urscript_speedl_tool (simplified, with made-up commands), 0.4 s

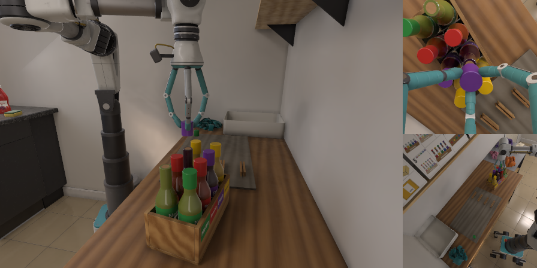R -35 151 554, 0 100 1, -11 -1 99, 25, tips 0 -18 198, 17 10 199, -15 10 199. Base. Camera 427, 0 30 95, 100 -1 0

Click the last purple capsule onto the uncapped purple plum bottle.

speedl(in_tool([-0.001, -0.002, 0.085, -0.05, 0.00, 0.01]), a=5)
rq_move(241)
set_thumb([0.000, 0.000, 0.000])
set_index([0.000, 0.000, 0.000])
set_middle([0.000, 0.000, 0.000])
set_base([0.000, 0.000, 0.000])
